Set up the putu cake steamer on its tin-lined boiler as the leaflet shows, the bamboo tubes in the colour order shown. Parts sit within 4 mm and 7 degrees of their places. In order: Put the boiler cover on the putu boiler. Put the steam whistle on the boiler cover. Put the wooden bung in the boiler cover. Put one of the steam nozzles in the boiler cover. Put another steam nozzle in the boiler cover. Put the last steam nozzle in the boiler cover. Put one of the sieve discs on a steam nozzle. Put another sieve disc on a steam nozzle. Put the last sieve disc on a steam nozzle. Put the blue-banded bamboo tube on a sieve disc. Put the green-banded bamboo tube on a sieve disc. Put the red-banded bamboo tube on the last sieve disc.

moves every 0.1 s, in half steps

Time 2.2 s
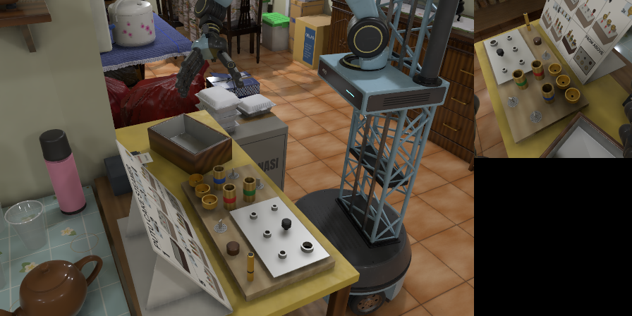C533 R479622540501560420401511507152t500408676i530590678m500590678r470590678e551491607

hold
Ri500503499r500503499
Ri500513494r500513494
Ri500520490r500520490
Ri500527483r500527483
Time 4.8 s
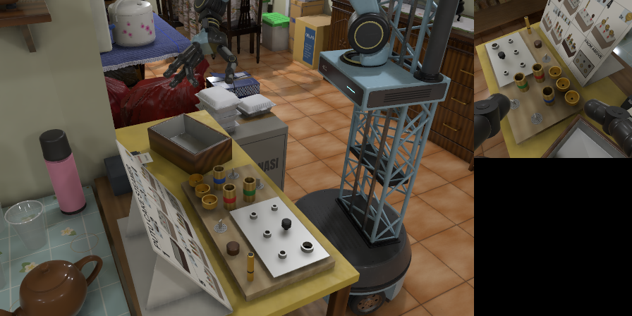C533 R478617540501560420401511507076t500443676i530625657m500542678r470625657e551487607

R500454500t500509500m500489500e503456501
R500446500t500510500m500495500e506452498
R501446502t500511500m500496500e506452498
R500454500t500512500e502456499
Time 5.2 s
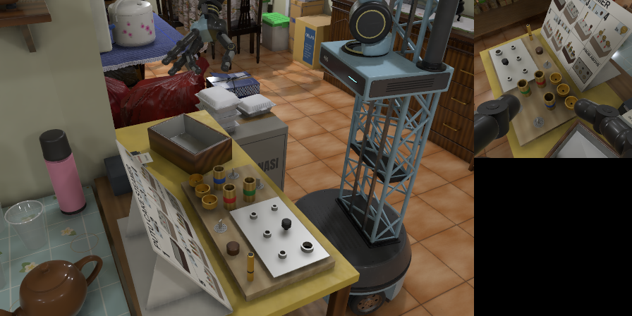C533 R479606540501560420401511507056t500454676i530625657m500533678r470625657e552477607

R500458500t500512500e500458500
R500458500t500504499i500499501m500493498r500499501e500458500
R502456499t500510498i500494505m500481495r500494505e500458500
R500458500t500517495i500493506m500472490r500493506e498458501
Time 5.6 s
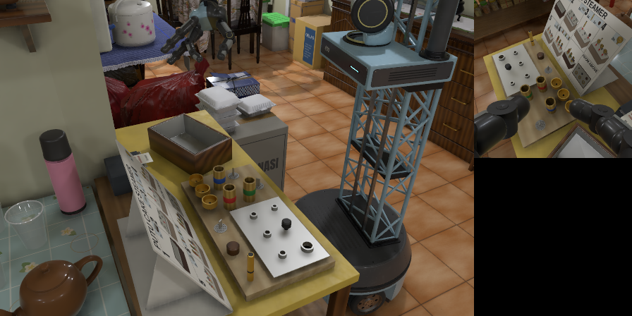C533 R479598540501560420401511507037t500464675i530623658m500524676r470623658e552468607

R500458500t500502501i500502498m500508502r500502498e498458501
R500458500t500497502m500517505e498458501
R500456500e500456500
R500458500e500456500
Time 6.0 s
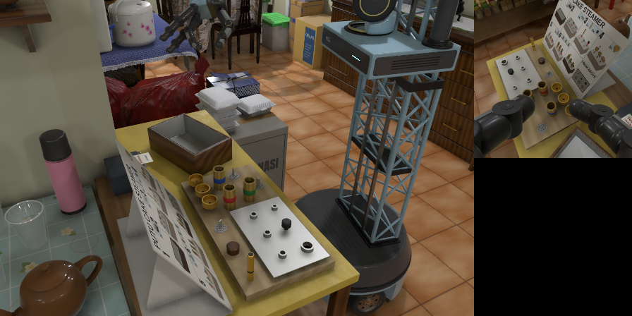C533 R479589540501560420401511507038t500468676i530624657m500529678r470624657e552459607

R500458500e500458500
R500460500e500458500
R500460500m500501500e498458501
R500456500e500456500
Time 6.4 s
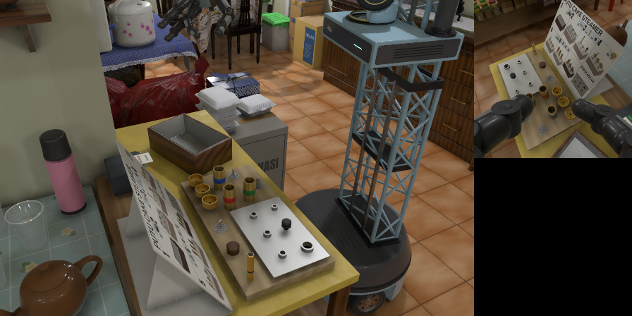C533 R478580540501561420401511507041t500467676i530625657m500531678r470625657e552451607

R500454500e502456499
R500456500e502456499
R502460499e498458501
R500460500e498458501
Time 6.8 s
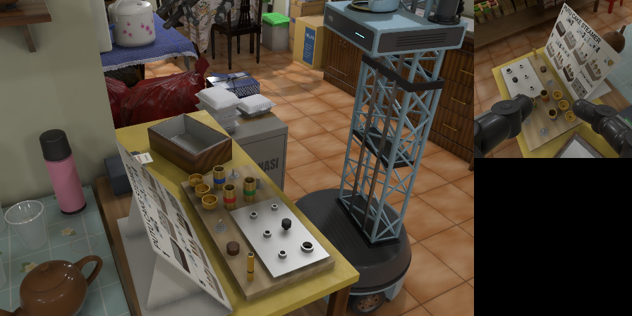C533 R479571539501561420401511507041t500467676i530625657m500531678r470625657e552442607

R501458502e500458500
R500456500e500458500
R500458500e500458500
R500458500e500458500
